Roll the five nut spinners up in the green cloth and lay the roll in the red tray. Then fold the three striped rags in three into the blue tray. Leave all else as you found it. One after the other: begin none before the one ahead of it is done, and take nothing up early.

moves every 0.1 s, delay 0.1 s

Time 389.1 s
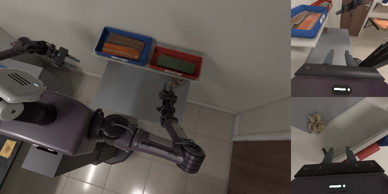C574 R539750347509544589416455531040e542658241 L392732376584547474471499404036e298657334

R500510499e500511501 L499510499e500513501
R500516499e500517500 L499515499e500517501
R500519499e501520503 L499519499e501519502
R499524498e502522507 L499524499e502520504
R499522499e502521506 L500522499e502519504
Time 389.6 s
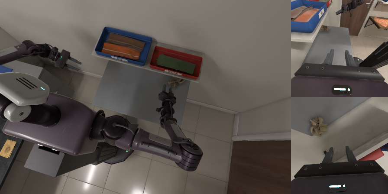C574 R539758347509544589416455531040e543665241 L392740376584547474471499404036e298664334

R499518500e501519502 L500518499e501518502
R500516499e500518501 L500517499e501518501
R499517498e500518501 L499517499e501518501
R499517499e500519501 L499517499e501518501
R499518499e500520501 L499518499e501519501
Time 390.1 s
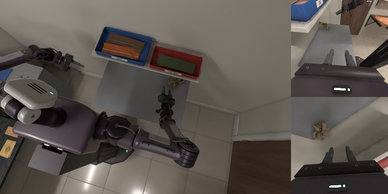C574 R539769347509544589416455531040e543676243 L392751376584547474471499404036e298674335

R500518499e500520501 L500518499e501519501
R500517500e500519500 L500517499e501519501
R500518499e500520501 L500518499e501519501
R499518499e500519501 L499518499e501519501
R499519499e501519502 L499519499e501519502
